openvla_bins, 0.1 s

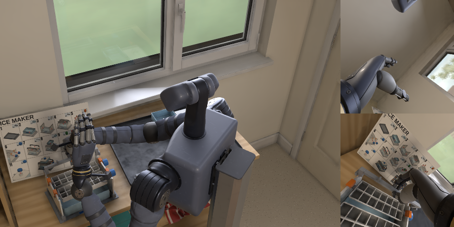R -436 189 1852, -4 77 63, -54 -55 64, 7, tips 15 35 124, 23 58 125, 6 57 125, -10 43 56, -22 42 51. L -302 38 1418, -35 -88 31, -52 46 72, 96, tips 15 12 123, 21 -106 124, 4 -106 125, -13 -107 122, -28 -104 102. Base. Camera 1532, 3 -77 -64

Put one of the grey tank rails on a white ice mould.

127 128 128 129 128 126 0 128 128 128 128 128 128 128 128 128 128 128 128 128 128 128 128 128 128 128 128 128 255 128 128 128 128 128 128 128 128 128 128 128 128 128 128 128 128 128 128
